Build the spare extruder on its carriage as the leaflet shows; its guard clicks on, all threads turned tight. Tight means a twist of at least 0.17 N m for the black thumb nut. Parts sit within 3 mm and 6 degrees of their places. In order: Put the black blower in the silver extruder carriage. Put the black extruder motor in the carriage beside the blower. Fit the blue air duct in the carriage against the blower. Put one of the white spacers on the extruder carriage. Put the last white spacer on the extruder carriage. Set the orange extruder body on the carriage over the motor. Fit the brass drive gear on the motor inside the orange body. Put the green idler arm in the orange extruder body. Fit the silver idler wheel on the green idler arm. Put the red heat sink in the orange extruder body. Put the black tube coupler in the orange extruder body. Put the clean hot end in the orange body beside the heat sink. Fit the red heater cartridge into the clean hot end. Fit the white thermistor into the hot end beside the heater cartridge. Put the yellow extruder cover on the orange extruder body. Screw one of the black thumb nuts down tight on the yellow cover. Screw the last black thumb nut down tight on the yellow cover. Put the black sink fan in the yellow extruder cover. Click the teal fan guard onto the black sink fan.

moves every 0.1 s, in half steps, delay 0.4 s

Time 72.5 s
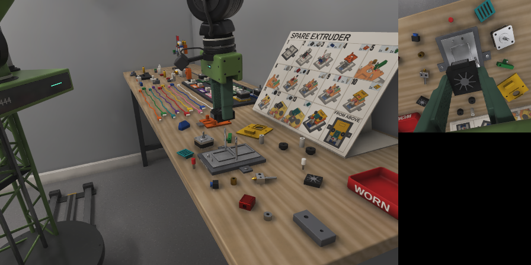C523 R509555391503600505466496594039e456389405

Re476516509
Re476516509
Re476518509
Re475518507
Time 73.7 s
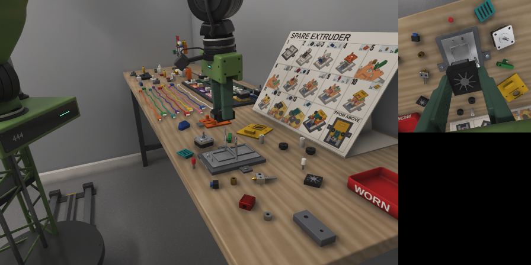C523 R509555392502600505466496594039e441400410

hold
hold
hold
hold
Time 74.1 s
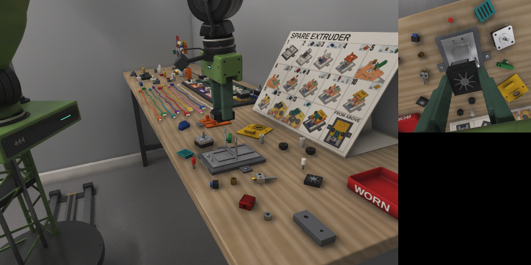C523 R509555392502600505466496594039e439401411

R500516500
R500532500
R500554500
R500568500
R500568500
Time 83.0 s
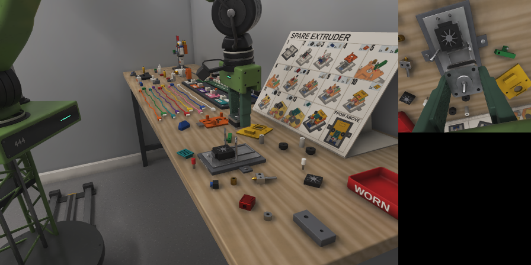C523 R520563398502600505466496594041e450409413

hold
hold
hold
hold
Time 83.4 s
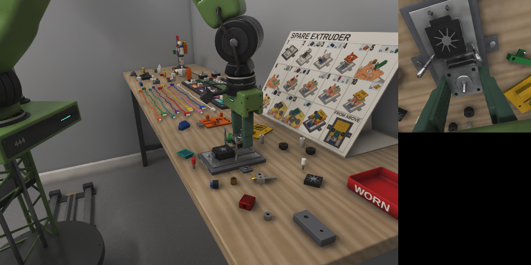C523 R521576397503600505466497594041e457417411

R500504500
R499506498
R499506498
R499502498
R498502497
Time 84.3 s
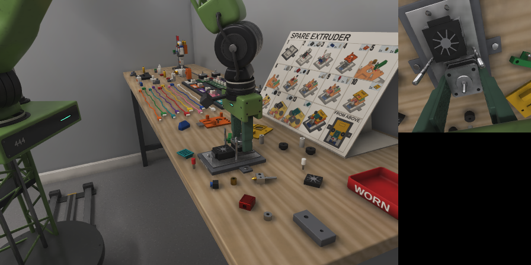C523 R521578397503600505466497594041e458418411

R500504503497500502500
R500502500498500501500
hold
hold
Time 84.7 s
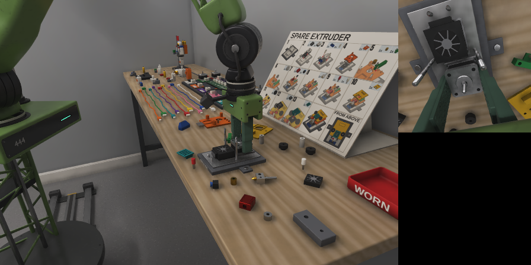C523 R520579397501600501466499594041e458418412

R500502500500500500510
R500502500500500500507
hold
hold
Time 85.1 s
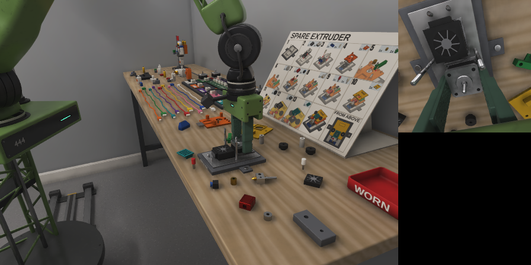C523 R520579397501600500466500594041e459419413

R500496500
R500482500
R500464500
R500448500
R498444501
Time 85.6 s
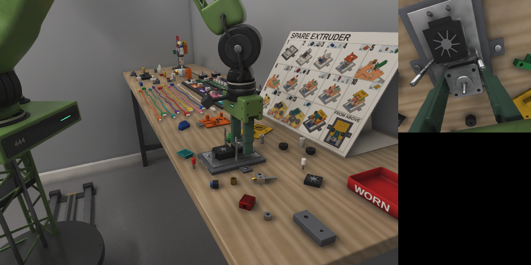C523 R520579397500600500466500594048e459419413

R493448508500504500500
R486460518500512500500
R467474546500526500500
R447488572500540500500
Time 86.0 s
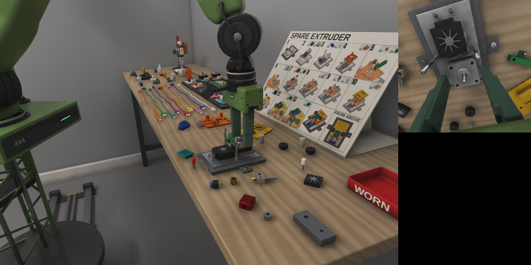C523 R520572397500600500466500594048e455414414

R433498590500548500500
R427508598501552502500
R425516602501554502500
R425522602501554502500
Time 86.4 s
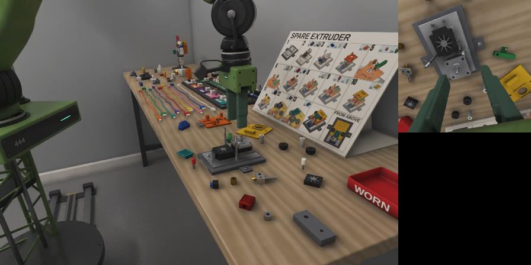C523 R516563402501600500476500597048e448407418

R425524599501552502500
R429528594500550500500
R440532580500544500500
R453532563501536502500
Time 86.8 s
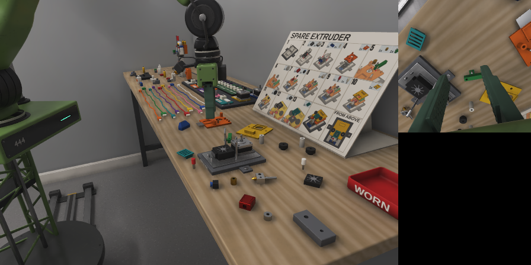C523 R501564423501600500515500599048e443401431

R469530542501524502500
R483526524501514502500
R495514509
R498504501502502499500
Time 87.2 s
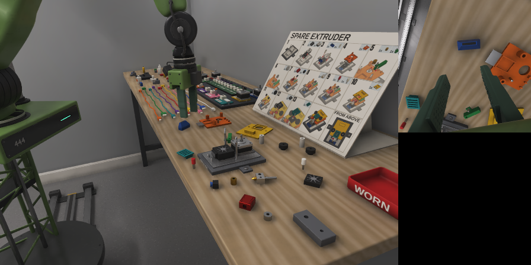C523 R485571443501600499551500586048e442400444

hold
hold
R500510500
R500520500498500501500
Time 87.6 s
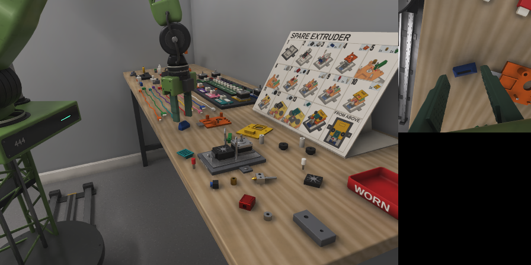C523 R481576450500600500561500579048e445402448

R500526500
R500526500
R500522500
R500518500
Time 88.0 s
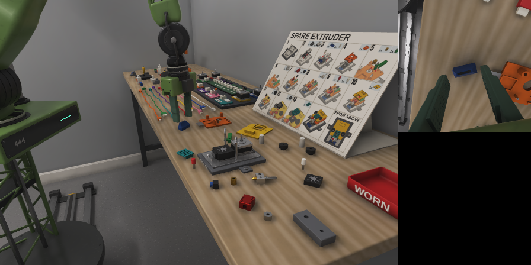C523 R481577450501600500561499579048e446403448

R500510500
hold
hold
R500498500500500500487
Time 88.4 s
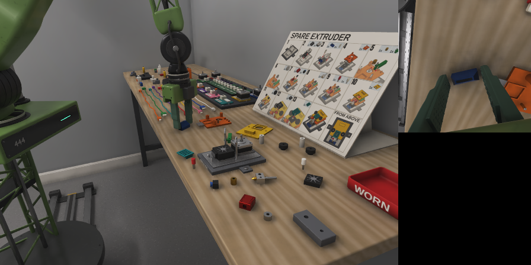C523 R481582450500600500562500579048e451407449

hold
hold
hold
hold
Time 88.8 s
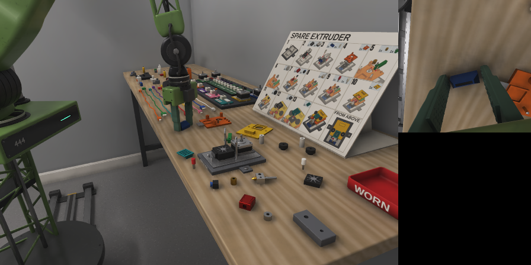C523 R481583450500600500561500579048e452408449

hold
R500482500
R500464500
R499454498
R503456490500496500500
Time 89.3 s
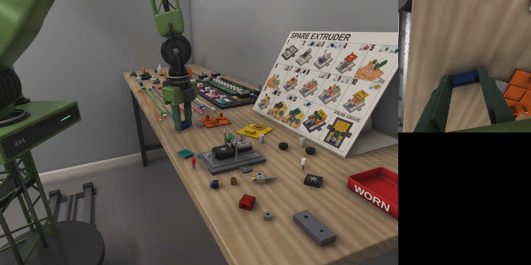C523 R481583450500600500561500579039e452408449

R510460467500484500500
R519468440500470500500
R528478412500458500500
R531484394500452500500
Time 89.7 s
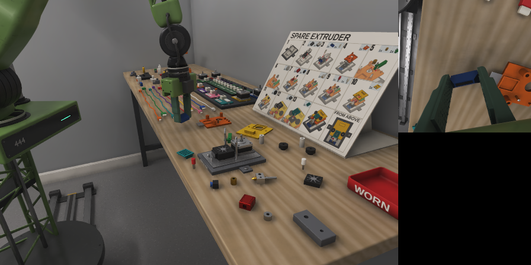C523 R481576449500600500561500579039e446403448

R532488386500448500500
R534494384500448500500
R534500384497448500500
R534504387497448500500
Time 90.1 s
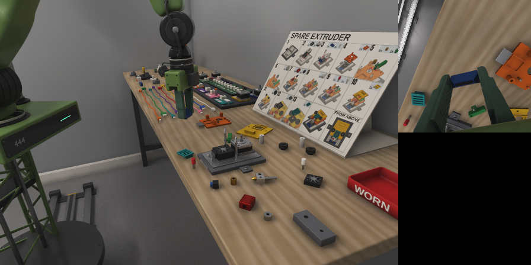C523 R485569434500600500539500592039e441399439

R531508394499450498500
R527514405500456500500
R522522427500466500500
R516526449499474498500
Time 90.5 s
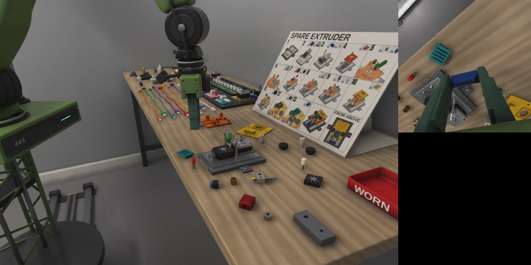C523 R493568408500600500500500600039e442401422

R509528473499486498500
R502528493
R498518501
hold
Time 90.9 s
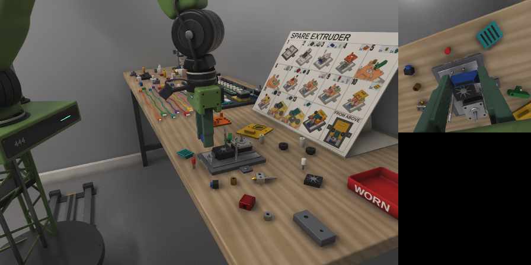C523 R498572390500600501470499595039e445406408

hold
hold
hold
R503500500498498501500
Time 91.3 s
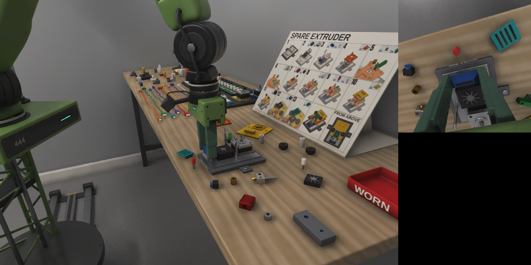C523 R499577387500600500466500594039e448411405

R506502501
R506508501
R503510500
R500510500
R500510500
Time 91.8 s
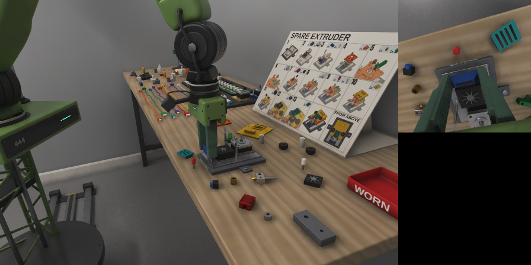C523 R500576388500600500466500594039e449411405

R500514500
R500500500
hold
hold
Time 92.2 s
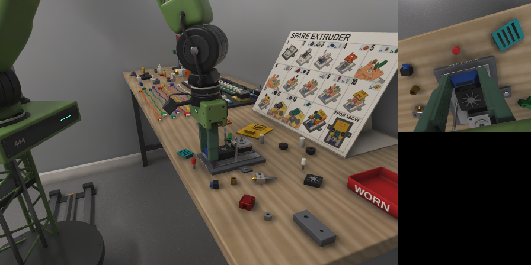C523 R500578388500600499466500594039e450412405

hold
hold
hold
hold
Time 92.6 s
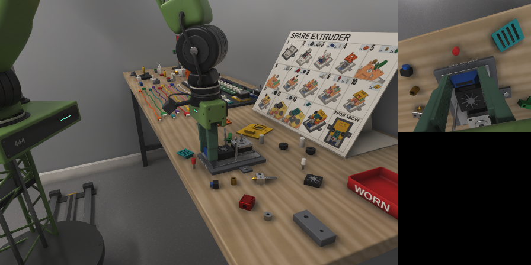C523 R500578388500600499466500594039e450412405

R498492501
R497486500
R497488500502502499500
hold
R500500500500500500500
hold
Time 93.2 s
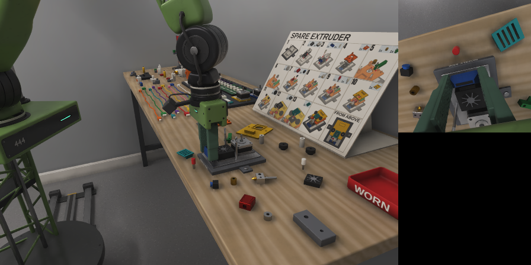C523 R500578388500600500466500594039e449411405

hold
R500502500
R500504500
R502506499
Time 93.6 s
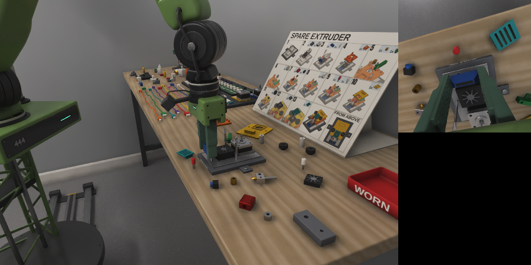C523 R499576388500600500466500594039e448410405

R502508499
R500510500
R500510500
R500510500
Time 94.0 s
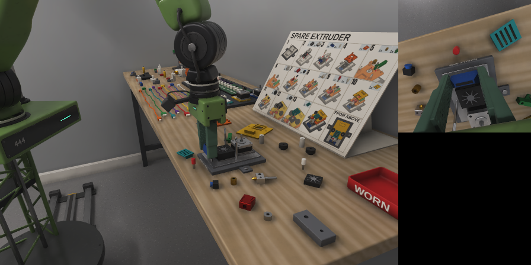C523 R499577388500600500466500594039e448411405

R500512500
R500510500
hold
hold
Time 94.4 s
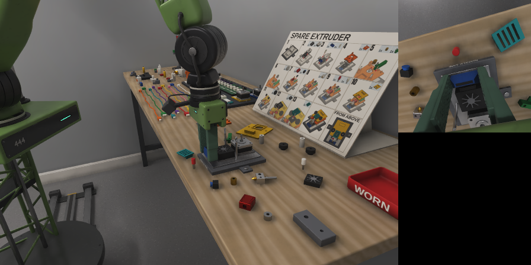C523 R500578387500600500466500594039e450412405

R500502500500500500510
R500502500500500500505
hold
hold
R500494500
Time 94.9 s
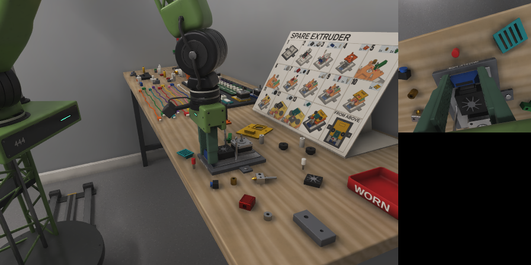C523 R500580387500600500466500594039e451413404

R500478500
R500460500
R503444500500498500500
R514438505500492500500
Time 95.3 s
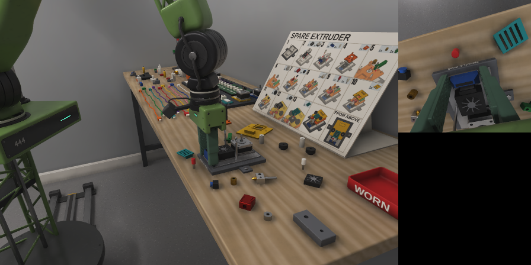C523 R500580387500600500466500594044e451413404

R543444512500476500500
R577458521498460501482
R605480527498450501500
R620498530500442500500
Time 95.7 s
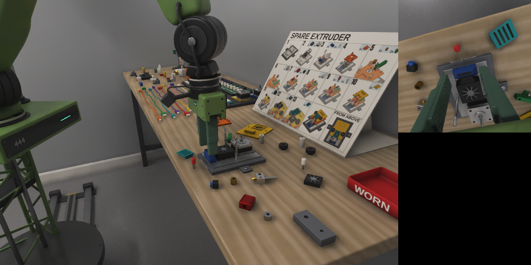C523 R500572387501600500466500594044e446408406

R626514531500440500500
R623522531500442500500
R619530532502442499500
R612536529502446499500
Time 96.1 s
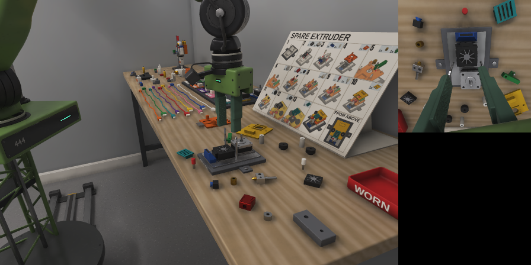C523 R515563392500600499442501581036e447408412

R595540524499454498500
R573538519499462498500
R547534511500476497500
R527528505502488499500
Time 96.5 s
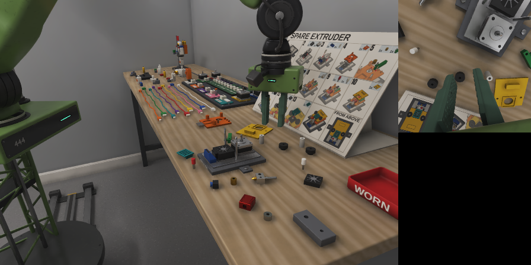C523 R542567399500600500412500547026e463422416

R508514501500494500500
R503504500
hold
hold
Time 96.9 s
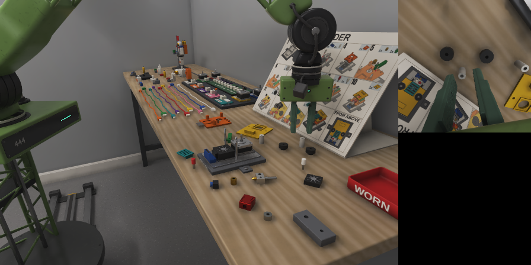C523 R559575403500600500402500520026e474434419

R497514500502500499500
R497524500
R500528500
R500524500
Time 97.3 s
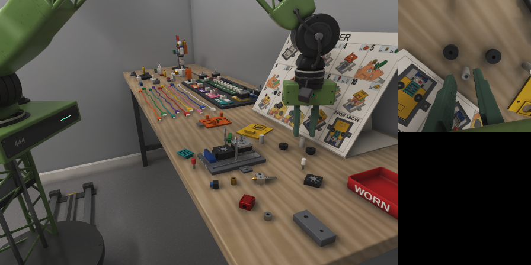C523 R560577403500600500402500517026e476436419

R500514500
hold
R500500500
R500500500500500500483
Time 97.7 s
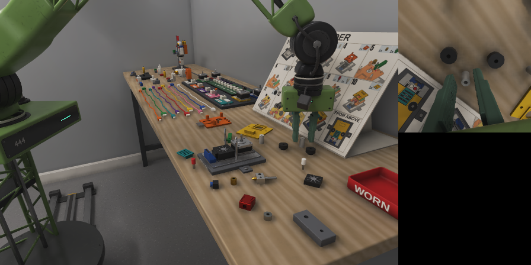C523 R560581403500600500401500517026e477438418

hold
hold
hold
hold
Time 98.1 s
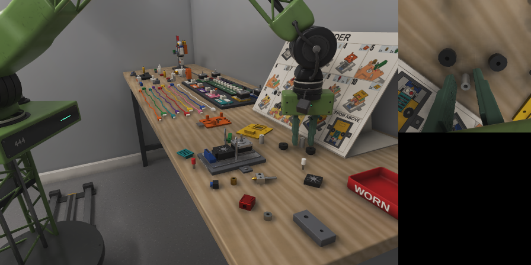C523 R560583403500600500402500517026e478439418

hold
R500500500500500500497
hold
hold
hold
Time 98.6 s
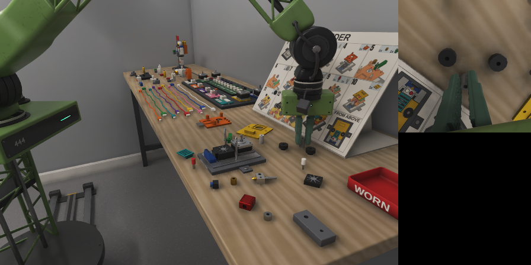C523 R560583403500600500402500517012e478439418

hold
R492484496500498500500
R477466490500492500500
R451450480499484498500
R427446468500476500500
R409444462500470500500
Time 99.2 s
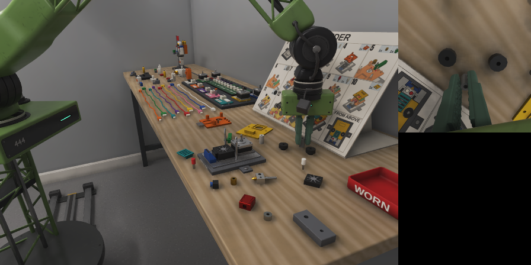C523 R560582403500600500401500517011e478439418

R401448458500466500500
R397456456501466502500
R398464458500468503500
R412476462498470501500
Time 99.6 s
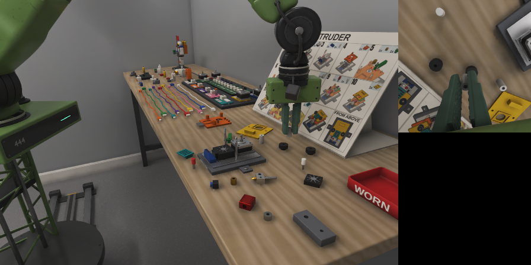C523 R547571398501600500400501503011e469428416

R428488470500474500500
R453504479501482502500
R473516488500490503500
R489512496
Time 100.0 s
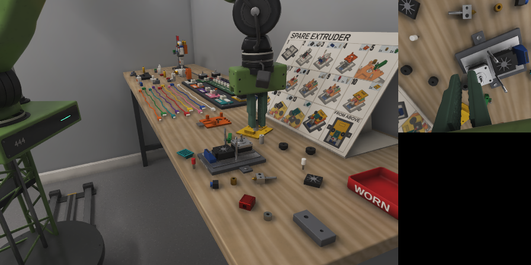C523 R525562388501600500403501477011e453413411

hold
R500500500
hold
hold
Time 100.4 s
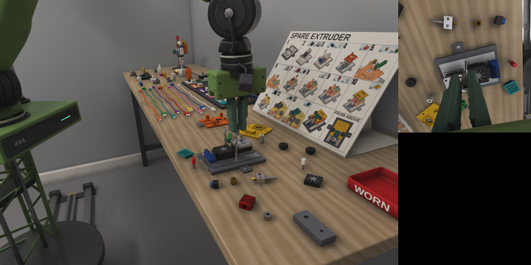C523 R516564384500600500406500466011e448409407

R501502502
R501504502
R500508500
R500510500
R500512500
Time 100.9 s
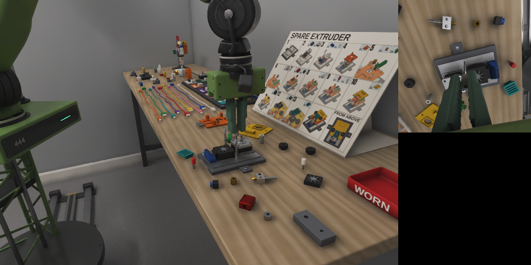C523 R516564384500600500406500466011e448409407

R500510500
R500510500
R500512500
R500512500
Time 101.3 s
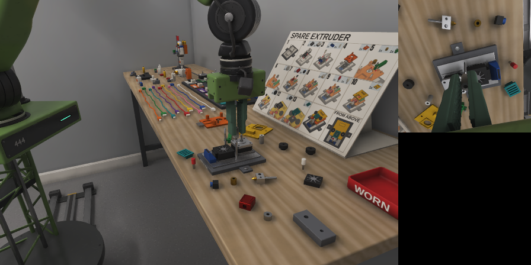C523 R516565384500600500406500466011e449410407

R500510500
R500510500
R500512500
R500512500
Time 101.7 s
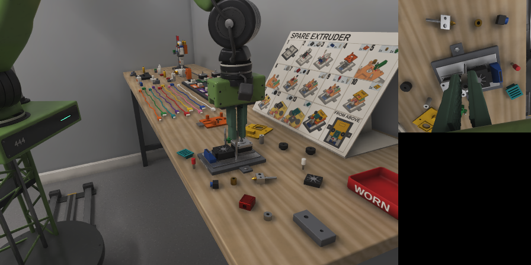C523 R516568384500600500406500466011e450412406

R500512500
R500512500
R500512500
R500510500
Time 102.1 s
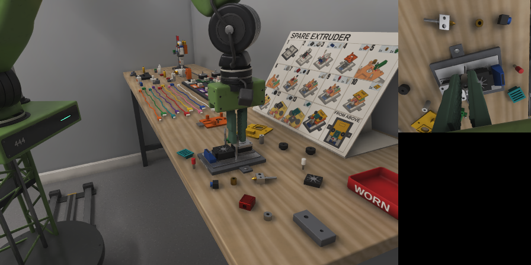C523 R516570384500600500406500466011e451413406

R500510500
R500510500
R500512500
R500512500
